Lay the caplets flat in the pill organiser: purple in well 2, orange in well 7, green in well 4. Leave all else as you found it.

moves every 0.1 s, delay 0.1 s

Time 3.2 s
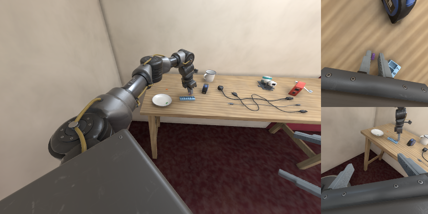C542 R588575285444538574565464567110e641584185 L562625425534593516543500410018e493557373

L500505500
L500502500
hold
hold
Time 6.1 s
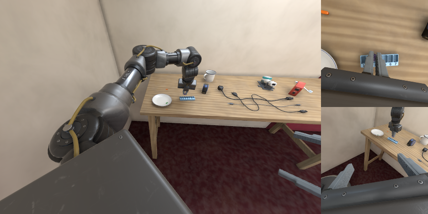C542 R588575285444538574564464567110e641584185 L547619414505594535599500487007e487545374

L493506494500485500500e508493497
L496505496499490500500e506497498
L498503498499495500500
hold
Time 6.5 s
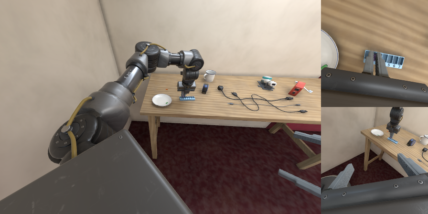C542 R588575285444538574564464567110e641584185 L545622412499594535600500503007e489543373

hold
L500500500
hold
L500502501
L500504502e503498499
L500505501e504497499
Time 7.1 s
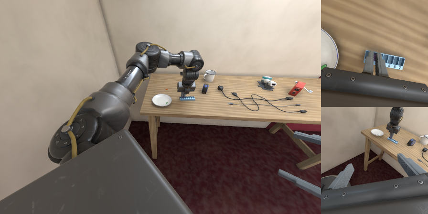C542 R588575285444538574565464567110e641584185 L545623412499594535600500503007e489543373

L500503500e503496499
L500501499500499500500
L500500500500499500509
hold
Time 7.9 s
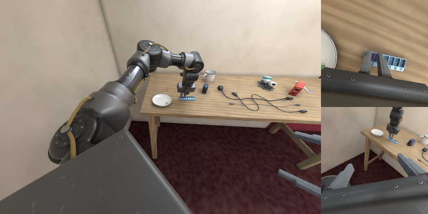C542 R588575285444538574565464567110e641584185 L545623412499594535600500504016e490542373

hold
hold
hold
L493492507501502500517
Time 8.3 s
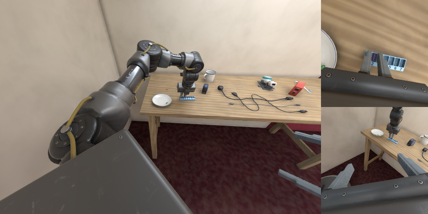C542 R588575285444538574564464567110e641584185 L545624412499594535600500504016e490542373

L486486515501504500500
L477486524501505500500
L471490532501506500500
L467495536500506500500
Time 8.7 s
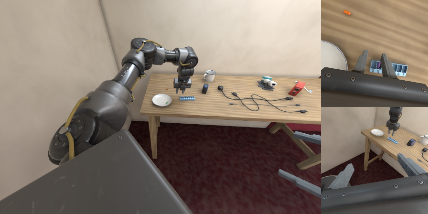C542 R588575285444538574564464567110e641584185 L536618422501593536600500497033e481540375

L467499536501506500500
L467502536501507500500
L468504535501507500500
L475506528501505500500
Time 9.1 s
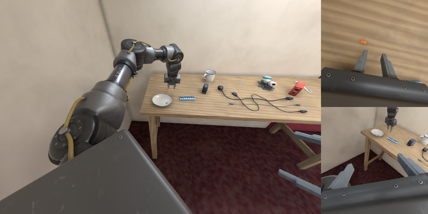C542 R588575285444538574565464567110e641584185 L522619438505593536599500487033e472542376

L484507518501503500500
L492504509
L498501502
hold
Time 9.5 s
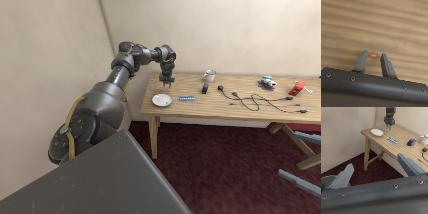C542 R588575285444538574565464567110e641584185 L517621443506593537599500484033e470544376

hold
L499506501500500500496
L499512501500499499500
L499513501
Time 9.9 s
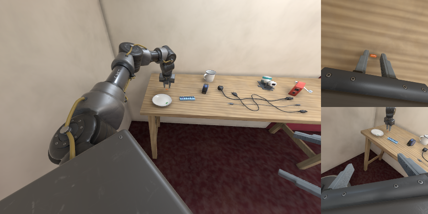C542 R588575285444538574565464567110e641584185 L517623443506593537599500484029e470545377

L499510500
L499506500
L500503500
hold
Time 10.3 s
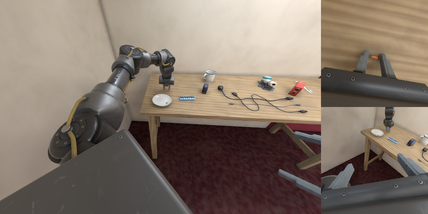C542 R588575285444538574564464567110e641584185 L517627443506593537599500485029e470547377

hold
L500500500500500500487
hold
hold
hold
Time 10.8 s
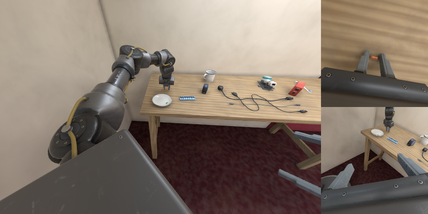C542 R588575285444538574565464567110e641584185 L517627443506593537599500485018e470547377

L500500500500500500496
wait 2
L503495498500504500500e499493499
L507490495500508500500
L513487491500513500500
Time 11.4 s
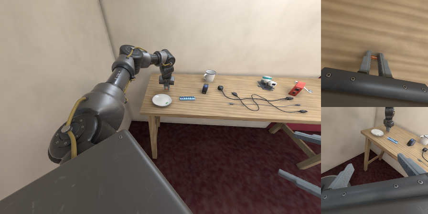C542 R588575285444538574565464567110e641584185 L518625442507593537598500481018e469545376

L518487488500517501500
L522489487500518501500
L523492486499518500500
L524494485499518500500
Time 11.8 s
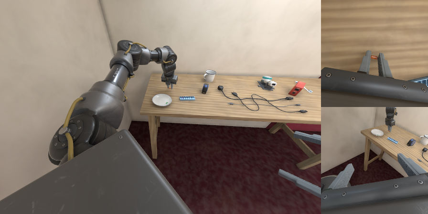C542 R588575285444538574564464567110e641584185 L526620438515593534591501458019e469542376

L524495485500519500500
L524496484500519500500
L524497485499518500500
L524498485499518500500
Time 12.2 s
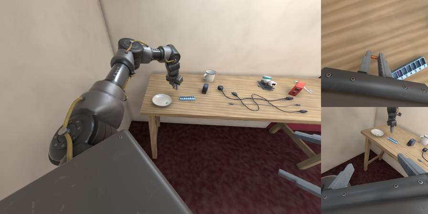C542 R588575285444538574564464567110e641584185 L536619431523593528575501434018e472540376

L524498485500518500500
L524499484500519500500
L523499484499518500500
L524500484499518500500
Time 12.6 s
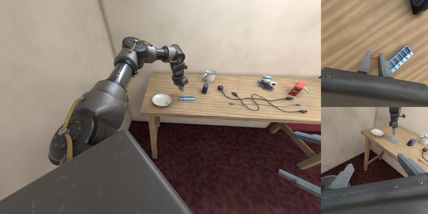C542 R588575285444538574564464567110e641584185 L546618424530593520554501416018e477539375

L524501484500518500500
L523502484500519501500
L522502485500519501500
L523504485500518500500
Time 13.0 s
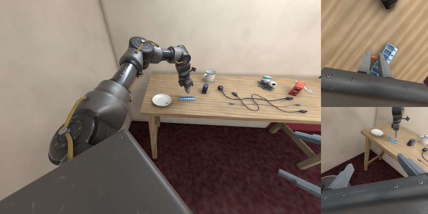C542 R588575285444538574565464567110e641584185 L557618417533594511529501404018e485539373

L522505485499517500500
L517506488499514500500
L511506492500510500500
L505504496500505500500
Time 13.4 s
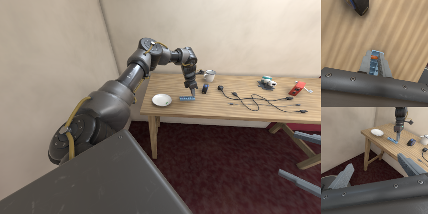C542 R588575285444538574565464567110e641584185 L565621412534594502506500400018e492541372

hold
hold
hold
L500502501
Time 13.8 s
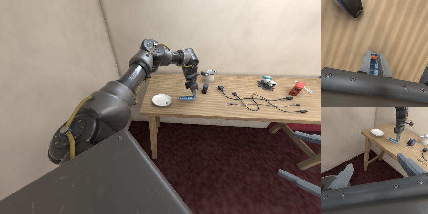C542 R588575285444538574564464567110e641584185 L566621411534594501503500400018e493541372

L500504501
L500505501
L500503500
hold
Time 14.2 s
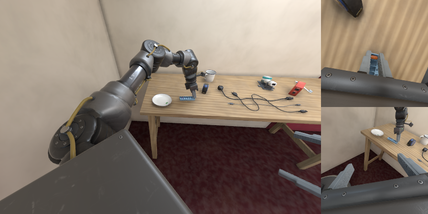C542 R588575285444538574565464567110e641584185 L566623412534594501504500400018e493542372

L500500500500500500510
L500500500500500500509
hold
hold
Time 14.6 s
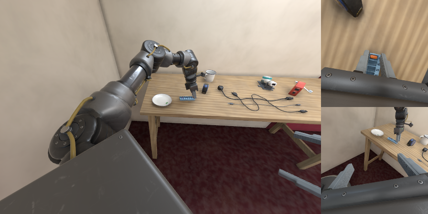C542 R588575285444538574565464567110e641584185 L566623411534594501503500400027e493542372

hold
hold
L494494498497497500493
L487488496493493500500
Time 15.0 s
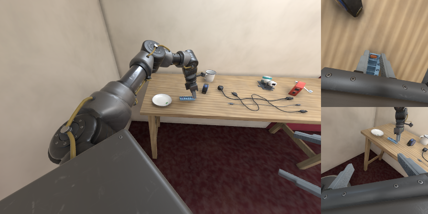C542 R588575285444538574565464567110e641584185 L565622411534594500505498400020e492542372

L478486493489490500500
L472488490487488501500
L468491488486487501500
L468494488486486500500
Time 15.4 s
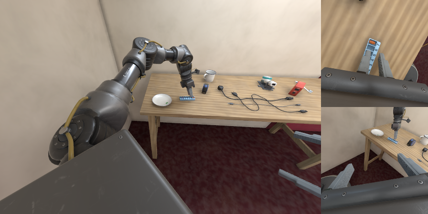C542 R588575285444538574564464567110e641584185 L554617407535593490522481404020e482540374

L467495488485486500500
L467496487485487501500
L467497487486487501500
L467497487486487500500
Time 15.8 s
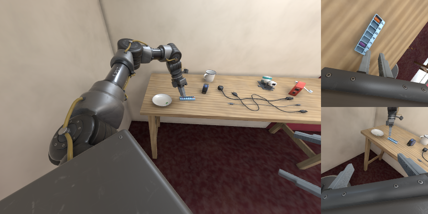C542 R588575285444538574565464567110e641584185 L540616402538590478541462417020e466542376

L467499488486487500500
L467500488485487500500
L467501488486487501500
L469502488486487501500
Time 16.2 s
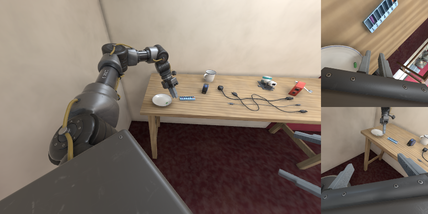C542 R588575285444538574564464567110e641584185 L526615397543584468556447436020e450546376

L475504490489490500500
L483505493493493500500
L492503497496496500500
L498501499
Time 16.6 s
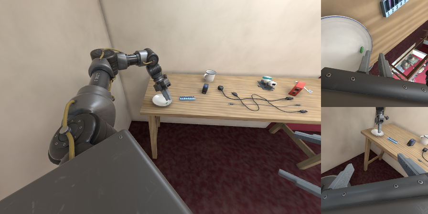C542 R588575285444538574564464567110e641584185 L518617394547580463563440450020e441550374

hold
hold
L499505501500501500480
L499510501
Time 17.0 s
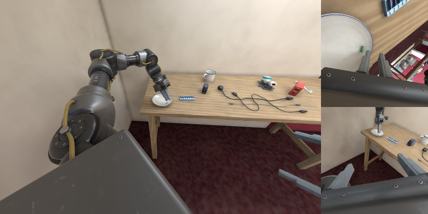C542 R588575285444538574564464567110e641584185 L518618394547580463562440450020e441550375

L499513501
L499512501
L500509500
L500507500
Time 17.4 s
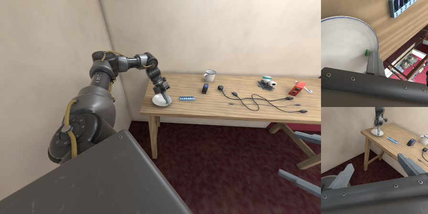C542 R588575285444538574564464567110e641584185 L517623394547580462562440450000e442552375

hold
L500501500
L499500501
L497500502
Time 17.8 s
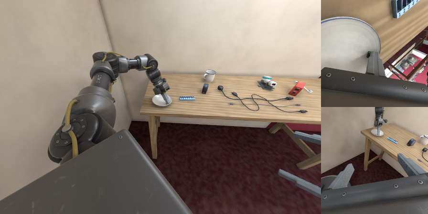C542 R588575285444538574564464567110e641584185 L517624395547580462562440450000e442552375

L495500504
L493500506
L491499506
L492499506
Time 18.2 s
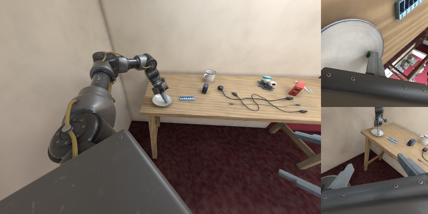C542 R588575285444538574565464567110e641584185 L514624397547580463562440450000e442552375

L494500505
L496500503
L499496500
L501492499500500501524
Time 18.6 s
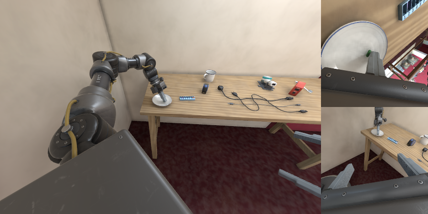C542 R588575285444538574565464567110e641584185 L512623398547580462562440450000e442552375

L501492499505500503500
L501494500510499505500
L499496500513498507500
L498496501515498508500
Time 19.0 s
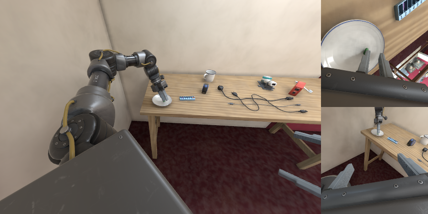C542 R588575285444538574564464567110e641584185 L513621398542587473567451444024e439550374

L499496502516498508500
L499495503516497507500
L498496503515497507500
L497497503515498508500
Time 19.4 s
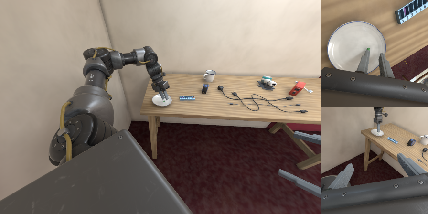C542 R588575285444538574564464567110e641584185 L512619399532595496574473438024e436547373

L498498503515498508500
L498498503515498508500
L498498503513498507500e507492501
L498498502510499505500
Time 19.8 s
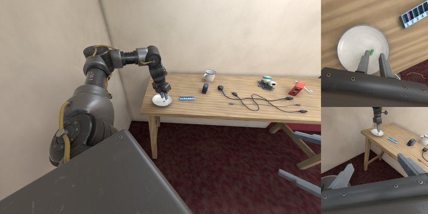C542 R588575285444538574564464567110e641584185 L511618401521596518577495437024e439545373

L499499501505499503500
hold
L500500500500500500500
hold
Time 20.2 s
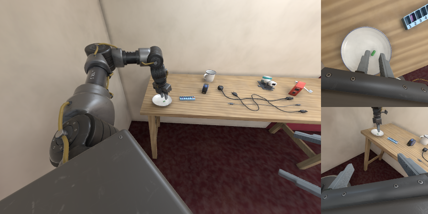C542 R588575285444538574564464567110e641584185 L511618401518596523578500437024e440544373

L500500500500501500494
L500501500500503500500
L500503501500507500500
L501504501500511500500
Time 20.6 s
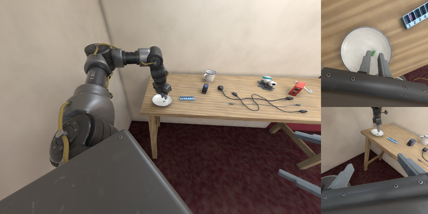C542 R588575285444538574565464567110e641584185 L511618401519596522574500433018e439544373

L501505501500513500500
L501506501500513499500
L501506501500513499500
L501505500500512500500
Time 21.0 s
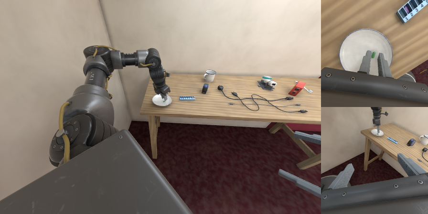C542 R588575285444538574565464567110e641584185 L511621402524596518560500420018e437546373

L500505499500510500500
L500507499500506500500
L499509500
L500508500
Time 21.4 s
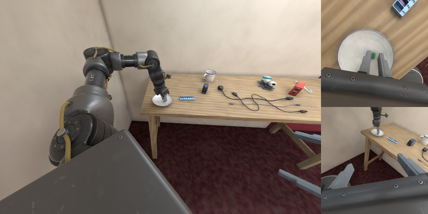C542 R588575285444538574565464567110e641584185 L511624402525596515552500414018e437548373

L500506500
hold
hold
hold
L500500500500500500489
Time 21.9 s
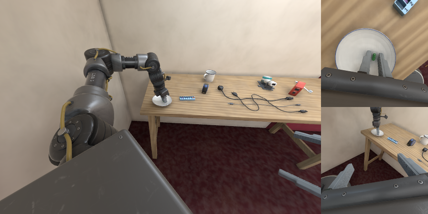C542 R588575285444538574564464567110e641584185 L511625402525596515552500415018e437548373

hold
hold
hold
hold
L500500500501500500497
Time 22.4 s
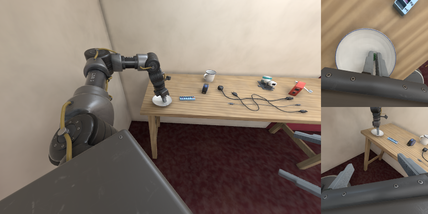C542 R588575285444538574564464567110e641584185 L511625402525596515552500414007e437548373

hold
hold
L500493500
L501486500
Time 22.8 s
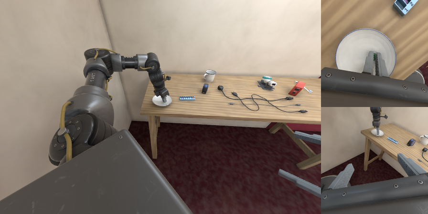C542 R588575285444538574565464567110e641584185 L511624402525595516552501414007e437548373

L504484501500496499500
L508485502500492499500e509489501
L515488504500488500500
L522491505501484500500
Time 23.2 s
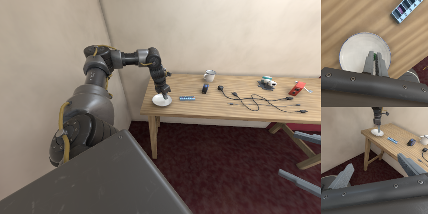C542 R588575285444538574564464567110e641584185 L515618403524595519561500420007e441544374

L525495506501482500500
L526496507501482500500
L526497507501483500500
L525499506501483499500
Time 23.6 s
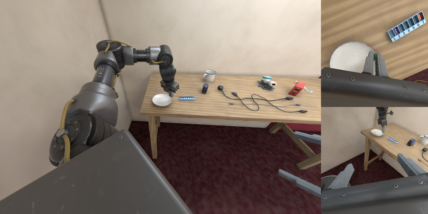C542 R588575285444538574565464567110e641584185 L526616405518595525579501439007e455541376

L525500506501482499500
L525500506501482500500
L526501506501483500500
L525502507501483500500e539492495
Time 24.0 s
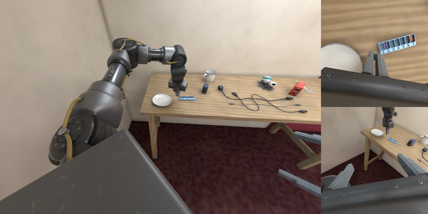C542 R588575285444538574565464567110e641584185 L537617408512595530593501462007e471540376

L524503507501483500500e541491493
L524503506501483499500e540497493
L525505505501482499500
L523507506501483500500
